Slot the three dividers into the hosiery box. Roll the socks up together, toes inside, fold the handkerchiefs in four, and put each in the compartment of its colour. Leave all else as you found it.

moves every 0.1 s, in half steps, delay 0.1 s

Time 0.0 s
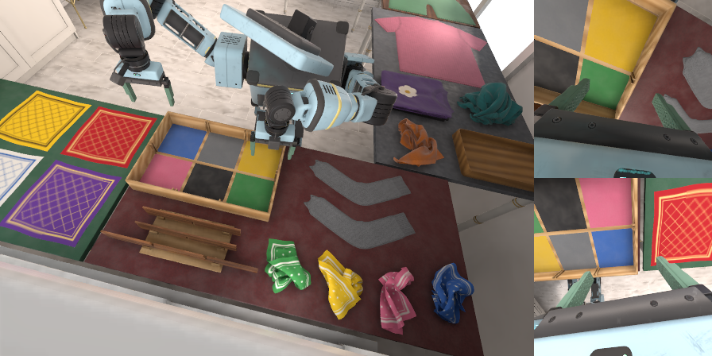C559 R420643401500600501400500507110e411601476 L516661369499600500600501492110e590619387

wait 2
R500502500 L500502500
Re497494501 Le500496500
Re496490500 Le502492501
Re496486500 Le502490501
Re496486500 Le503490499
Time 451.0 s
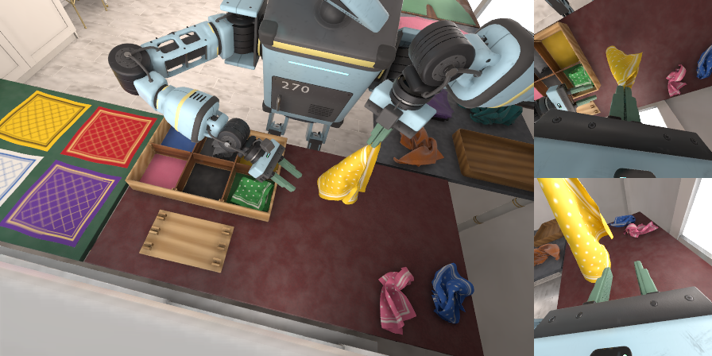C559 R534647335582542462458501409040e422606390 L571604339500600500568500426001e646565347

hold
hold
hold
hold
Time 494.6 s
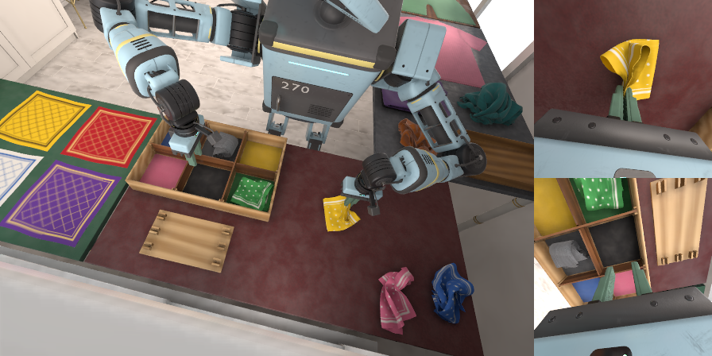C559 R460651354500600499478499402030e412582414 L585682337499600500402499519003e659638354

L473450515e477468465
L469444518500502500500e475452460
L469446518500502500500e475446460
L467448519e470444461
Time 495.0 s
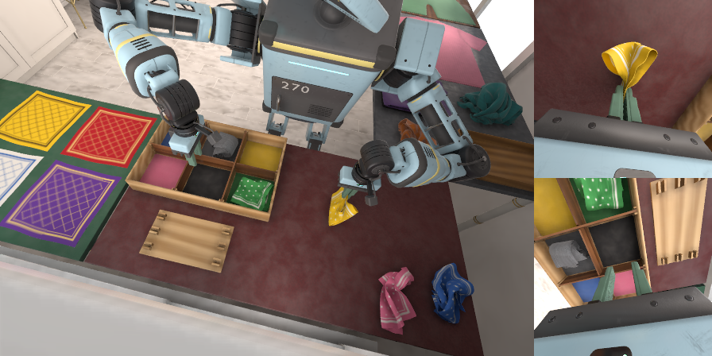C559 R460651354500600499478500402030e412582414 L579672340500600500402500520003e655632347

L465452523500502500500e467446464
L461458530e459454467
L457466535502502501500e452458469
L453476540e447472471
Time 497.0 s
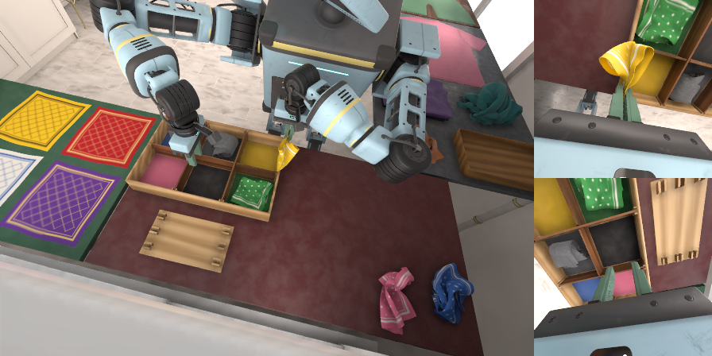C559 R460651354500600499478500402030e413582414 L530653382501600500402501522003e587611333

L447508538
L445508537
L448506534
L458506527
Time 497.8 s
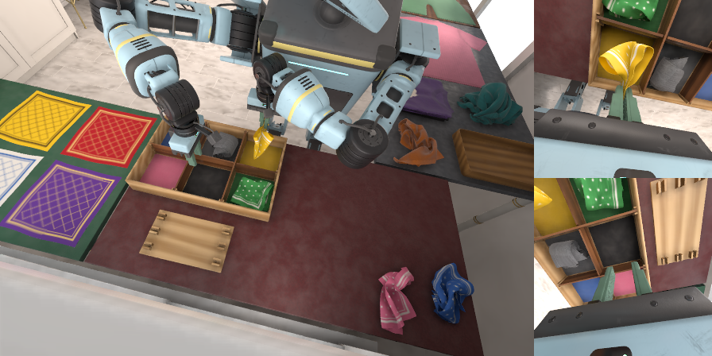C559 R460651354500600499478499402030e412582414 L511656394501600500402501522003e567611343

hold
hold
L497506501501500503500
L496514500502500505500
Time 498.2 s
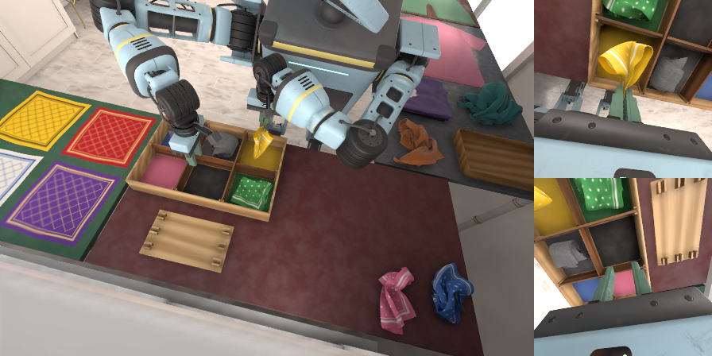C559 R460651354500600499478499402030e412582414 L511656394500600500402500522003e567611343

L491522501503500510500
L489528502501500513500
L489530502503500514500
L489530500503500514500
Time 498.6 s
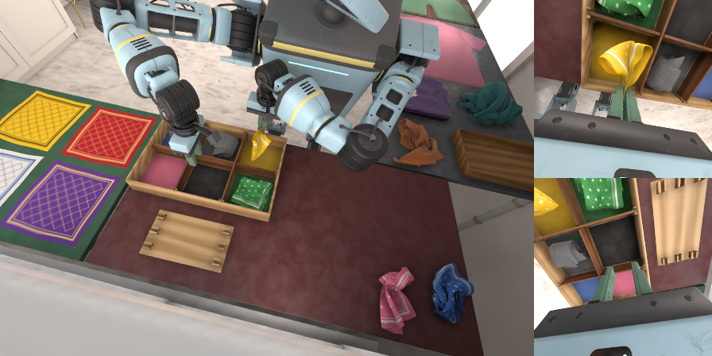C559 R460651354500600499478500402030e412582414 L509660395494600501403494522003e569615342

L489530500503500514500
L489530500501500513500
L494530500502500511500
L500530500503500510500
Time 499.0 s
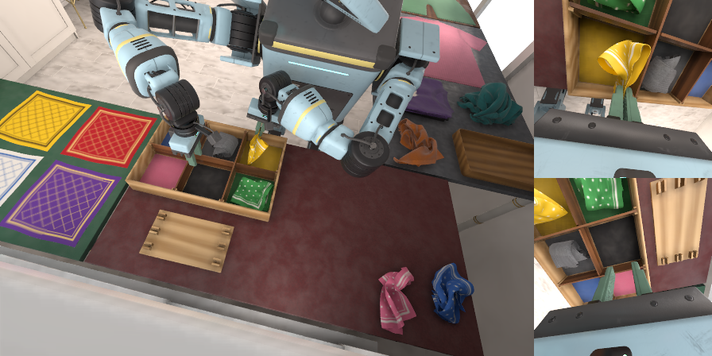C559 R460651354500600499478499402030e412582414 L507667395483599504404483522003e572620341

L507530498502500507500
L512528496500500504500
L514528497500500504500
L516528498500500504500
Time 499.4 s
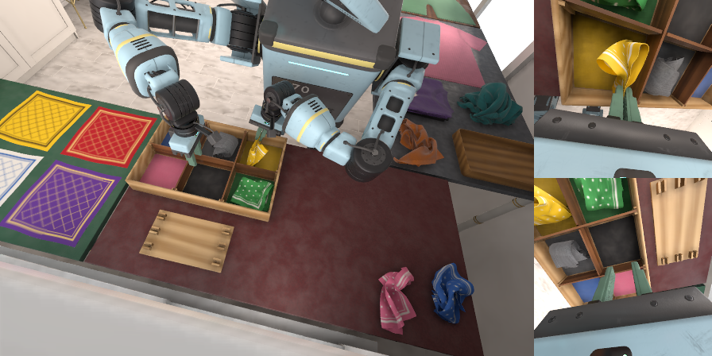C559 R460651354500600499478499402030e412582414 L508673394478597505405477521003e577625340

L517526496501500503500
L517526494
L519526495
L521524495499500497500
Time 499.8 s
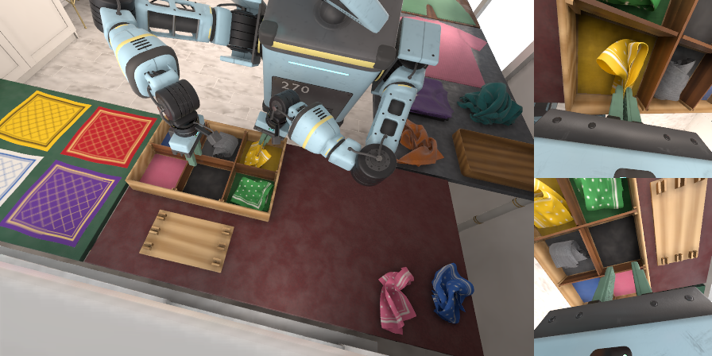C559 R460651354500600499478499402030e412582414 L512679394476597506405475521003e582628339

L523522496500500496500
L523522496500500496500
L521526495498500495500
L517528496497500492500
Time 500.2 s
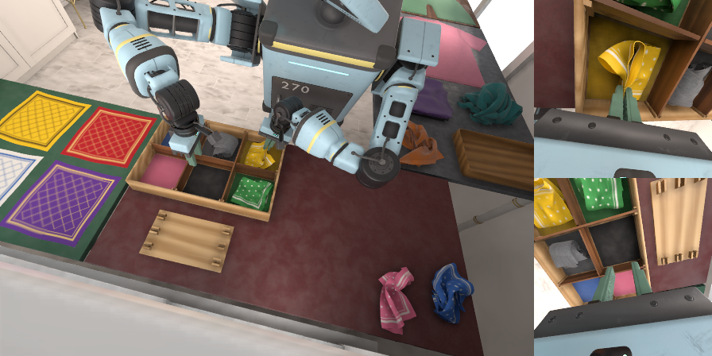C559 R460651354500600499478499402030e412582414 L516684393478597505405477521003e585631338

L507530498498500489500
L500530500497500486500
L499526502498500489500e476498508
L497518501498500493500e483498506
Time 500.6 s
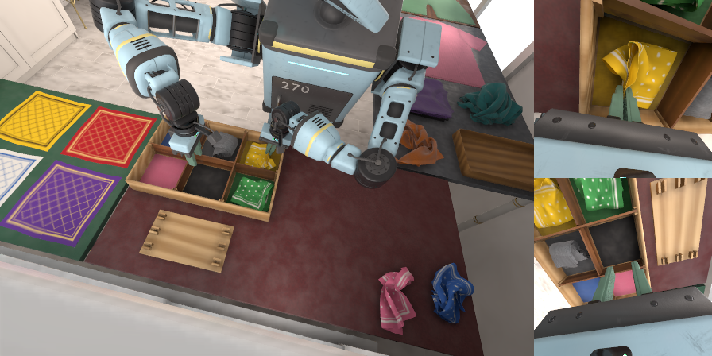C559 R460651354500600499478500402030e412582414 L518691392486599503403486521003e584632339

L500508500500500496500
hold
hold
hold
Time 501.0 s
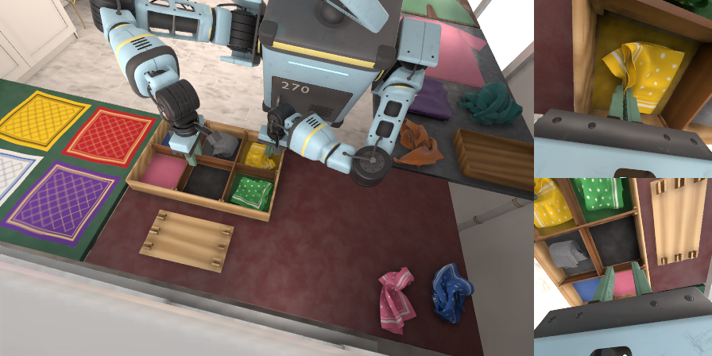C559 R460651354500600499478499402030e412582414 L518693392490599503403489521003e581632340

L503496499498500499517
L508492497
L512486496
L517482496
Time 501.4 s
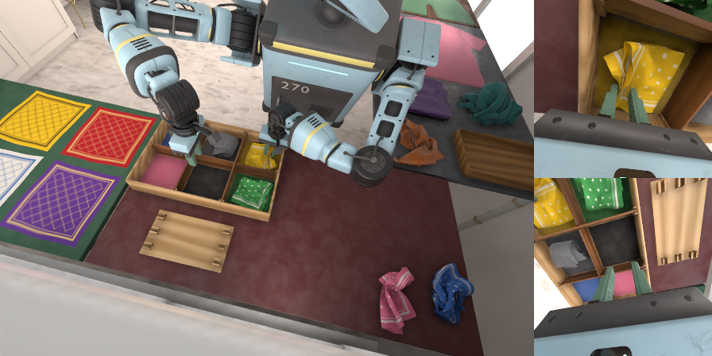C559 R460651354500600499478500402030e412582414 L519692392490599502403490521020e582631340

L516478498500500496500
L514476497497500490500
L511474498496500488500
L511476498497500486500
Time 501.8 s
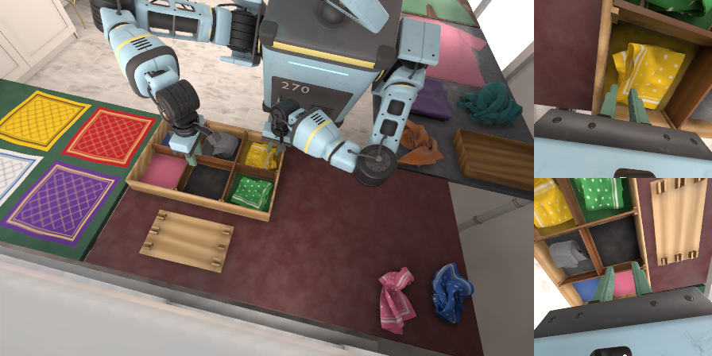C559 R460651354500600499478499402030e412582414 L523687391495600501403495522020e582628338

L509476499
L505474498
L504472500
L503472499
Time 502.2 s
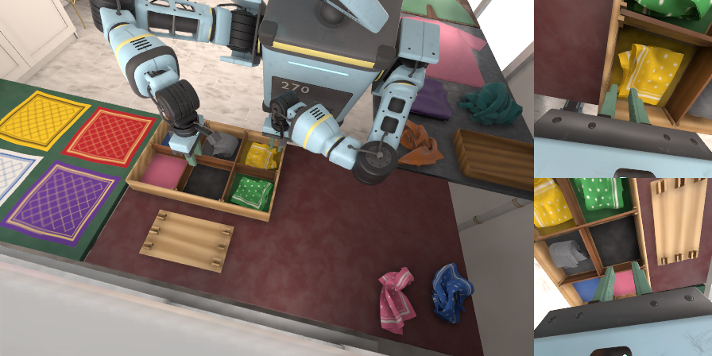C559 R460651354500600499478499402030e412582414 L524681391500600499402500522020e580625338

L503474499
L502474501
L502472501
L503472499
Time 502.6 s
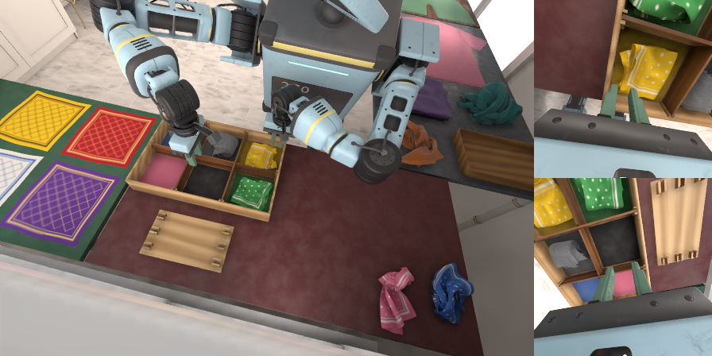C559 R460651354500600499478499402030e412582414 L525675391499600499402500522020e580622337

L503474499
L502476501
L500478500
L501484498
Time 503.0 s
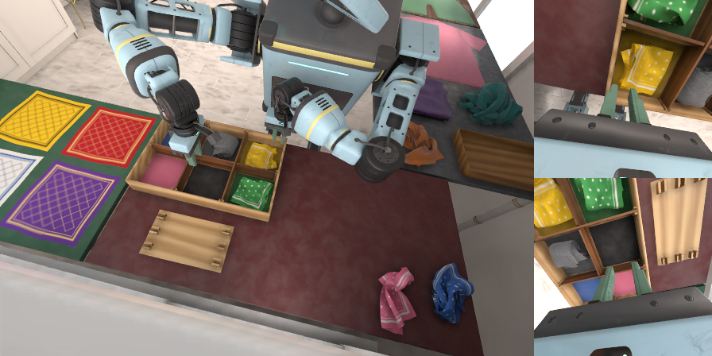C559 R460651354500600499478499402030e412582414 L525670391499600499402500522020e580619337

hold
L500498500
hold
hold
L498502499501494498500
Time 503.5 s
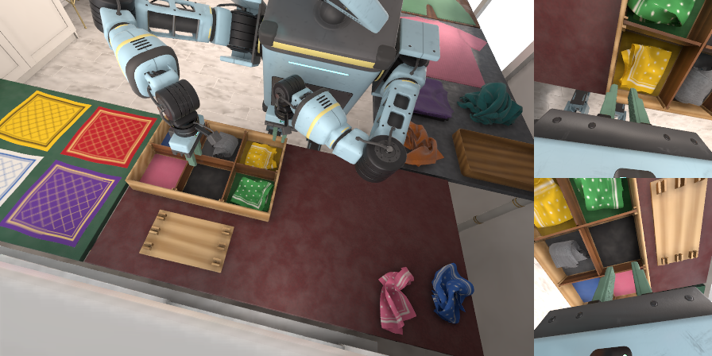C559 R460651354500600499478499402030e412582414 L526668391500600499402500522020e580618337

L494504498501484498503
L493504495500476500500
L491504495500470500500
L490506494500466500500
